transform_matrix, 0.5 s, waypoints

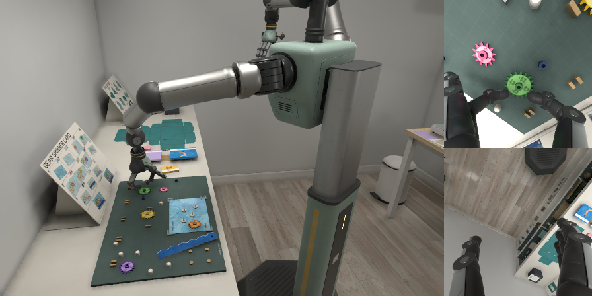R 557 -404 488, 0 0 -100, 0 100 0, 126, tips 0 -75 145, 23 74 147, 0 74 147, -23 74 147. L 513 457 35, 0 -6 -100, -9 99 -6, 26, tips 0 23 129, 23 -99 132, 0 -21 131, -23 -101 131. Base. Camera -521 988 744, 65 -63 -42, -69 -72 1
right matrix: -1.000 0.000 -0.002 0.557 0.000 1.000 0.001 -0.404 0.002 0.001 -1.000 0.488; gripper: 0.126; thumb: 0.000 -0.075 0.145; index: 0.023 0.074 0.147; middle: 0.000 0.074 0.147; ring: -0.023 0.074 0.147
left matrix: -0.996 -0.090 0.004 0.513 -0.090 0.994 -0.056 0.457 0.001 -0.056 -0.998 0.035; gripper: 0.026; thumb: 0.000 0.023 0.129; index: 0.023 -0.099 0.132; middle: 0.000 -0.021 0.131; ring: -0.023 -0.101 0.131
base: 0.000 0.000 0.000

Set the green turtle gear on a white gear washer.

right matrix: -1.000 0.000 -0.002 0.557 0.000 1.000 0.001 -0.404 0.002 0.001 -1.000 0.487
left matrix: -0.996 -0.089 0.006 0.513 -0.089 0.995 -0.055 0.457 -0.001 -0.055 -0.998 0.021; gripper: 0.016; thumb: 0.000 0.018 0.129; index: 0.023 -0.102 0.129; middle: 0.000 -0.016 0.131; ring: -0.023 -0.103 0.128
base: 0.000 0.000 -0.001
